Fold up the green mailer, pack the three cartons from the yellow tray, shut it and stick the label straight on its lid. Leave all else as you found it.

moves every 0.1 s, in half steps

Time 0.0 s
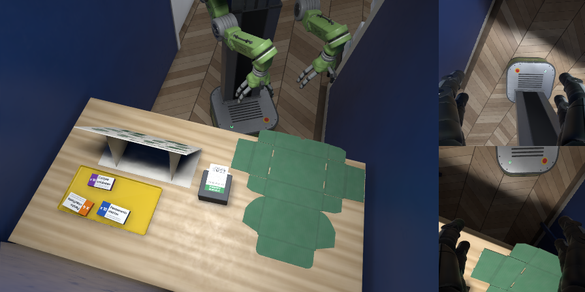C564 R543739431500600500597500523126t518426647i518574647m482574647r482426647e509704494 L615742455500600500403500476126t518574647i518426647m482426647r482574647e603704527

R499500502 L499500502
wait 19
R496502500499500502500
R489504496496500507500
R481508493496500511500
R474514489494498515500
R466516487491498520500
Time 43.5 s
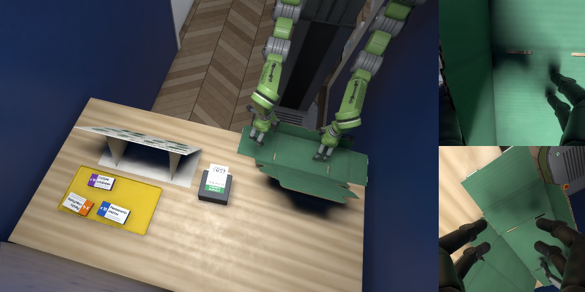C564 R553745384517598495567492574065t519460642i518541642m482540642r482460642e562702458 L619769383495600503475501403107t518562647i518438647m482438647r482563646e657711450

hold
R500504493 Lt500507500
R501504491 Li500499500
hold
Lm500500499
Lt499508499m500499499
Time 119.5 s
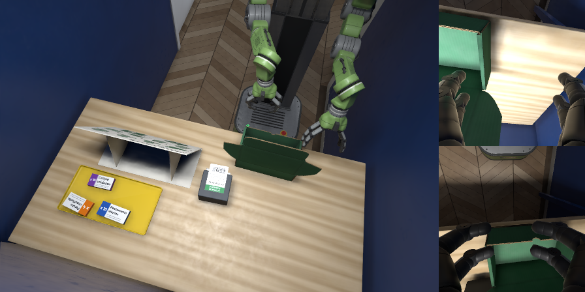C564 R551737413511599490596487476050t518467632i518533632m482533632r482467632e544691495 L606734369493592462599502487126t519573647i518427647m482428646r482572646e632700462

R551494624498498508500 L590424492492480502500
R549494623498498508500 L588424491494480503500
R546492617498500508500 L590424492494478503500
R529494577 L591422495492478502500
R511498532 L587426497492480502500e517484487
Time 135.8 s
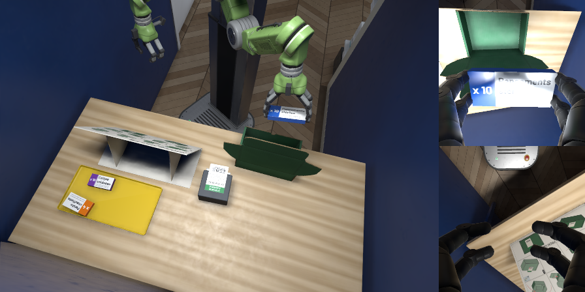C564 R433706453496599487569493428050t518467632i518533632m482533632r482467632e457665532 L558680370513595471595479475112t519565648i518436648m482436647r482564647e524666443

Li500526502m500527502r500471502
hold
L498510499502500501500
L499554502507500504500
L501598503513500505500
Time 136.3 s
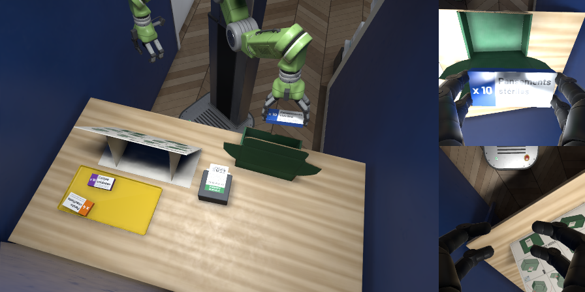C564 R433706453496599487569493428050t518467632i518533632m482533632r482467632e457665532 L558687370512596475595482475112t519565648i518436648m482436647r482564647e524668443

L500620500515500506500e495542509
Re500500500 L499622497515500506500e497540505
L498624499517500507500
L498622499515500506500
L497624501515500506500
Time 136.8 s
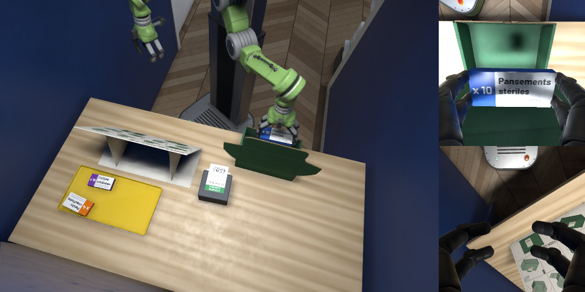C564 R433706453496599487569493428050t518467632i518533632m482533632r482467632e457665532 L558719369505599489596492473112t519565648i518436648m482436647r482564647e524679443

L497624501514500508500
L497622501514500508500
L498610499513500505500
L498566499508500502500t500486502i500525502m500526502
L499522502
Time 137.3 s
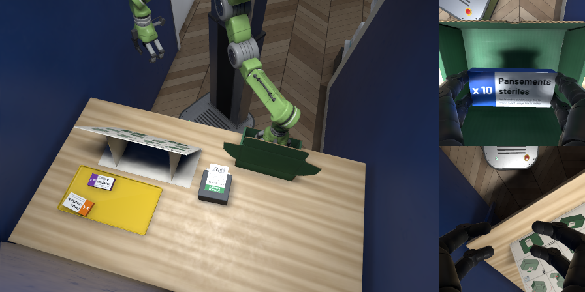C564 R433706453496599487569493428050t518467632i518533632m482533632r482467632e457666532 L557744369500600500596500472112t519565648i518436648m482436647r482564647e526686439

hold
L498498503
L499506502
L500544500
L502582501
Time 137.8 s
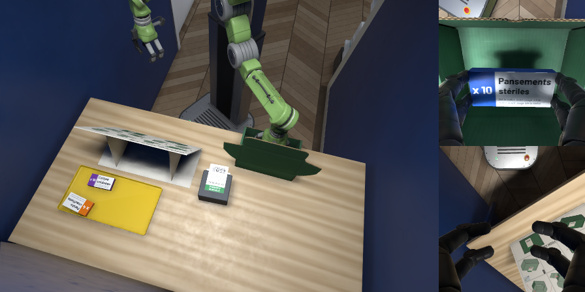C564 R433706453496599487569493428050t518467632i518533632m482533632r482467632e457665532 L557751369500600500596500472112t519565648i518436648m482436647r482564647e525687439

L502598501
L502590501
L502570501
L499546502t500490502i500517503m500518503r500480503
L499522502t500497501i500505501m500505501r500494501
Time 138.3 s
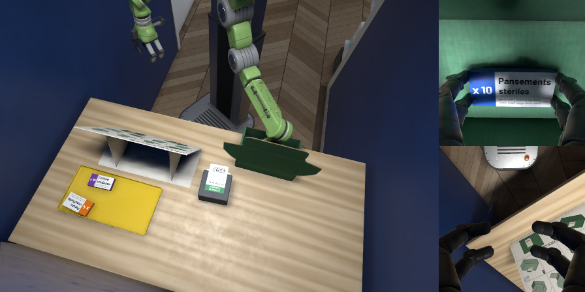C564 R433706453496599487569493428050t518467632i518533632m482533632r482467632e457665532 L557769369500600500596500472113t519565648i518436648m482436647r482565647e526691438

Lt500501500i500499500m500499500r500501500
Lt500501500i500499500m500499500r500501500
Lt500501500i500499500m500499500r500501500
Lt500501501i500499501m500499501r500501501
Lt500505500i500495501m500495501r500505501
Lt500505499i500495500m500495500
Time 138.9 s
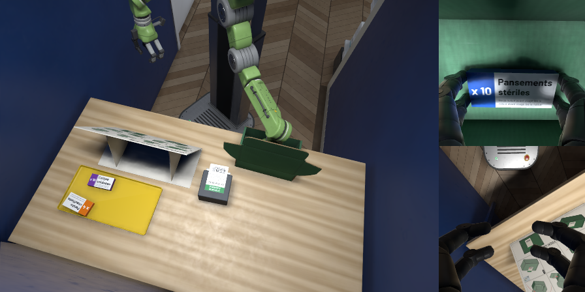C564 R433706453496599487569493428050t518467632i518533632m482533632r482467632e457666532 L557769369500600500596500472123t519570648i518431648m482431647r482570647e526691438

Lt500503499
Li500499499
Lr500500499
hold
hold
hold
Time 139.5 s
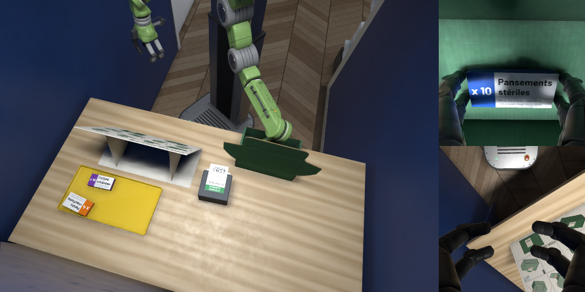C564 R433706453496599487569493428050t518467632i518533632m482533632r482467632e457665532 L557769369500600500596500472126t519573646i518428647m482428647r482573646e526691438

L499492502
L499464502
L499434502
L499404502
L501386503t500496500i500503500m500503500r500496500
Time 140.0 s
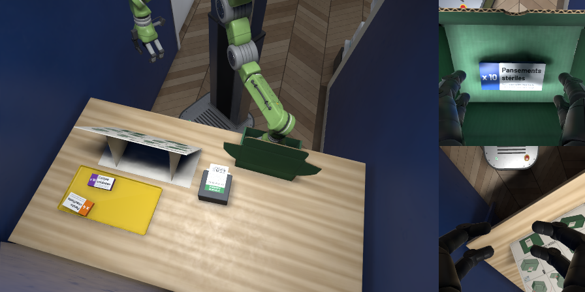C564 R433706453496599487569493428050t518467632i518533632m482533632r482467632e457665532 L557754369501600499596499472126t519573647i518428647m482428647r482572646e525689440

L501374503496500500500t500491500i500509500m500508500r500490500
L502370504492500498500t500488500i500512500m500511500r500487500
L502368504489500496500t500490500i500511500m500510500r500488500
L502368504486500492500t500493500i500511500m500510499r500488500
L501368503484500491500t500495500i500511500m500510499r500488500
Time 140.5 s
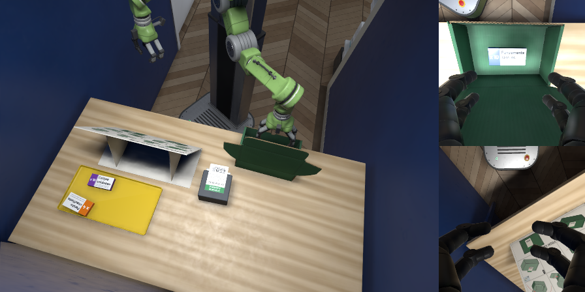C564 R433706453496599487569493428050t518467632i518533632m482533632r482467632e457665532 L558721369506599489596491473096t519557647i518445647m482444647r482554647e524681443

L501366503485500494500t500495500i500511500m500511500r500488500e498466503
L502366504485500494500t500494500i500511500m500512500r500495500
L502368504485500494500t500492500i500504500m500505500r500495500
L502368504483500493500t500491500i500504500m500505500r500495500
L502378504485500494500t500491500i500503500m500503500r500496500e506458490
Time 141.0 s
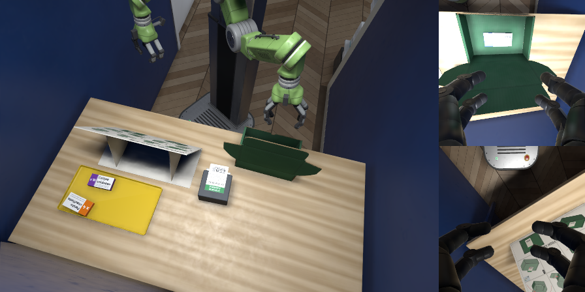C564 R433706453496599487569493428050t518467632i518533632m482533632r482467632e457665532 L558686370512596474595481475074t519546647i518456647m482456647r482543647e523670444

L502424504t500498500i500509499m500510500r500492500e507476488
L502472501498500499500t500487498i500527495m500527495r500474495e504492493
L500498500500500500500t500498500i500499500m500499500r500501500e501498498
L500502500m500491501e500500500
Le500500500
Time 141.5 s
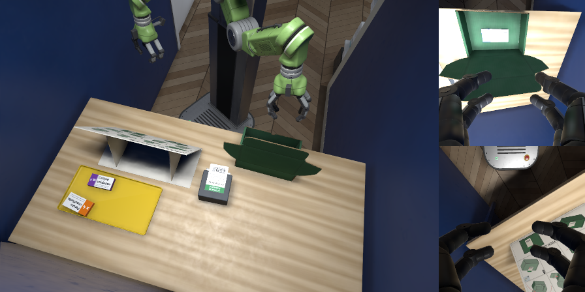C564 R433706453496599487569493428050t518467632i518533632m482533632r482467632e457665532 L559680370513595472595479475063t519540647i518461647m482461647r482538646e524667443

Li500495500
hold
hold
B505501497
B515502493
B526503487
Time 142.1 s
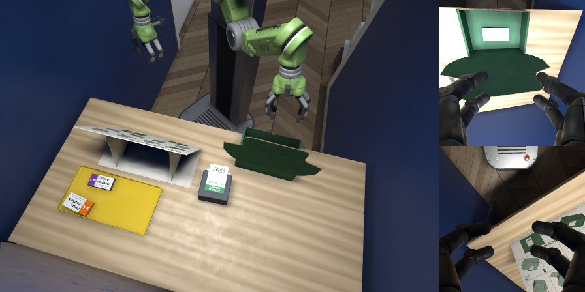C564 R432706452496599486569493428050t518467632i518533632m482533632r482467632e456665530 L557680368513595471595480475066t519541647i518459647m482459647r482541647e522667441

B535503483
B543504479
B550505475
B556505472
B559505470
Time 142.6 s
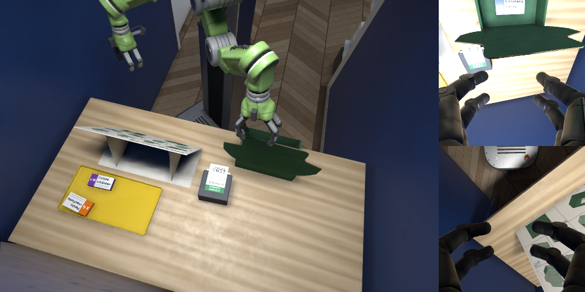C564 R412706440495599487562493422050t518467632i518533632m482533632r482467632e443665516 L530680346511595471592479467066t519541647i518459647m482459647r482541647e502667422

B561505470
B562505469
B561505470
B557505471
B552505474
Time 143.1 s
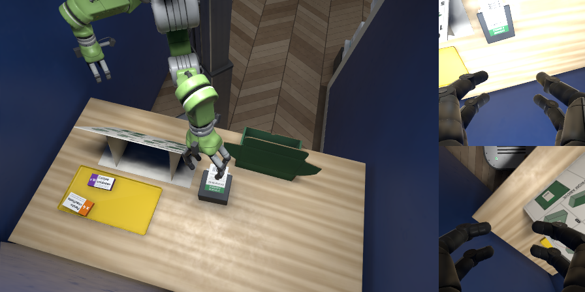C564 R385706427494599488554493416050t518467632i518533632m482533632r482467632e424665500 L492680321508595470588479457066t519541647i518459647m482459647r482541647e473667399

B545505478
B537504482
B528503486
B519502490
hold
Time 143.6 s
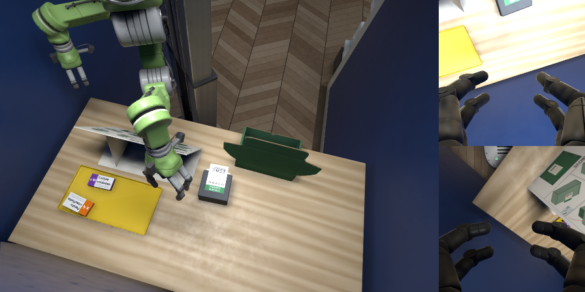C564 R369706420493599488548493413050t518467632i518533632m482533632r482467632e413665491 L469680308506595470585479452066t519541647i518459647m482459647r482541647e455667388

hold
hold
hold
hold
hold
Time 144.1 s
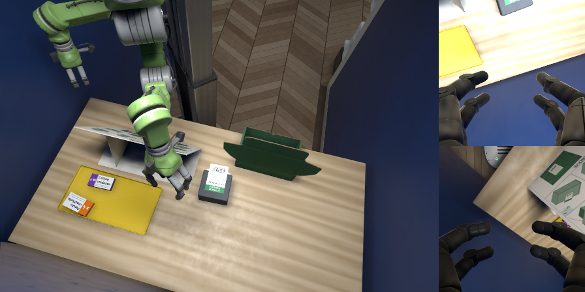C564 R369706421493599488548493413050t518467632i518533632m482533632r482467632e413665491 L470680309506595469585479452066t519541647i518459647m482459647r482541647e455667388

L455528481502482504500
L419556469503462506500
L402570462505454507500
L401570463505454507500
L398570469504454509500
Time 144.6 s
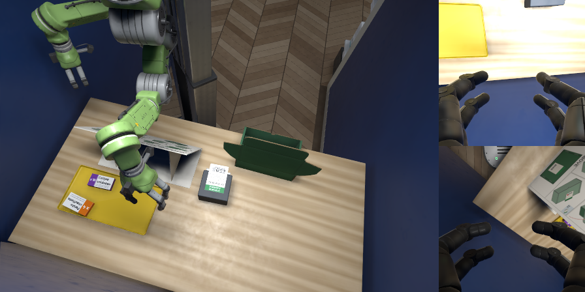C564 R369706421493599488548493413050t518467632i518533632m482533632r482467632e413665491 L451693301510596475596485478066t519541647i518459647m482458647r482542647e452670383

L395568478504454509500
L392566486503454511500
L392566491503452511500e472506468
L392564495503452511500e469506466
L392564500504454509500e464502466
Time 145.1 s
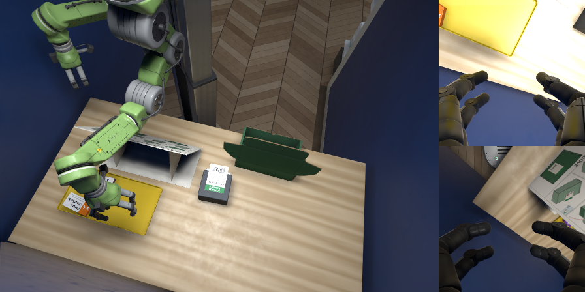C564 R369706421493599488548493413050t518467632i518533632m482533632r482467632e413665491 L424711297511598484598492520066t519541647i518459647m482458647r482542647e446671375

L391564509504454509500e463500472
L390562517503454511500e463500476
L392562523503454511500e460500477
L393560526505454512500e457500478
Re500500500 L396560532505454512500e457504482
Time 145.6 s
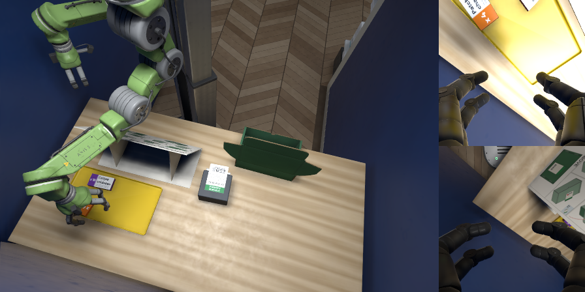C564 R369706421493599488548493413050t518467632i518533632m482533632r482467632e413665491 L395728300509599492582497557066t519541647i518459647m482458647r482542647e435670368

L398558540503454511500
L399558548503452511500
L401558551505452512500
L402558554505452512500
L408554551505456512500
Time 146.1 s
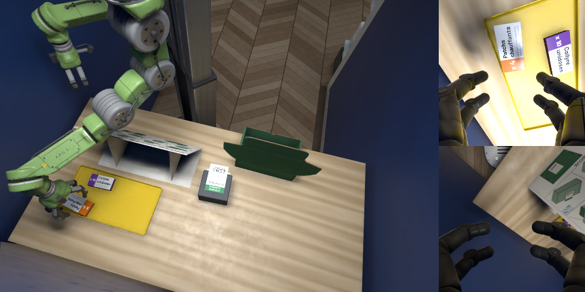C564 R369706421493599488548493413050t518467632i518533632m482533632r482467632e413665491 L369743312504600499551499586066t519541647i518459647m482458647r482542647e423671365

L442534533502472508500
L479512513
hold
hold
hold
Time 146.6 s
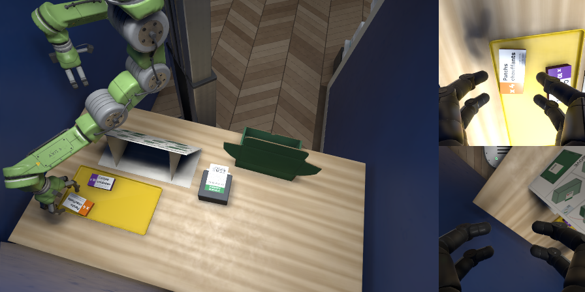C564 R369706421493599488548493413050t518467632i518533632m482533632r482467632e413665491 L361748316500600500540500592066t519541647i518459647m482458647r482542647e419671365

hold
hold
L502500501
hold
hold
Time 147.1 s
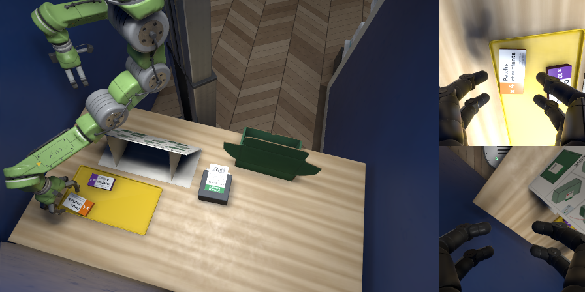C564 R369706421493599488548493413050t518467632i518533632m482533632r482467632e413665491 L361748316500600500540500591066t519541647i518459647m482458647r482542647e419671365

hold
L507530500
L511562497
L511574497
L508562498
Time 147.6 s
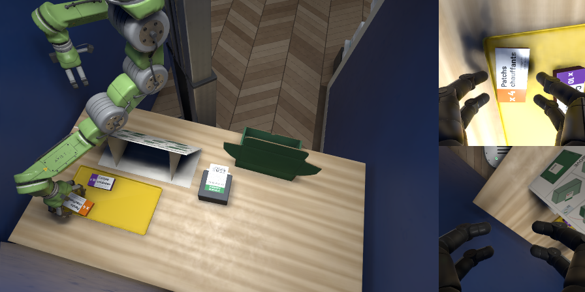C564 R369706421493599488548493413050t518467632i518533632m482533632r482467632e413665491 L363758315500600501540499591066t519541647i518459647m482458647r482542647e419673363

L504550500
L505538503
L507520511
L511506520
L511498525
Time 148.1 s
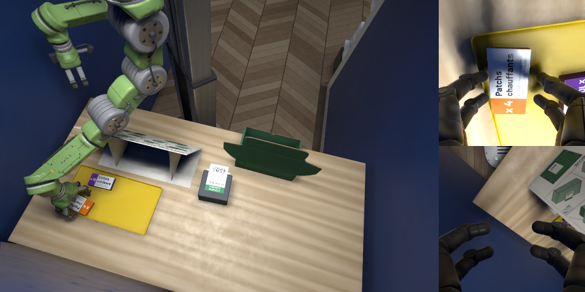C564 R369706421493599488548493413050t518467632i518533632m482533632r482467632e413665491 L364767317500600500540500591066t519541647i518459646m482458647r482542647e419676364

L513500526
L508508518
L502514508t500497500i500503500m500503500r500497500
L500512500t500495500i500505500m500508500r500495500
Lt500495500i500505500m500505500r500495500
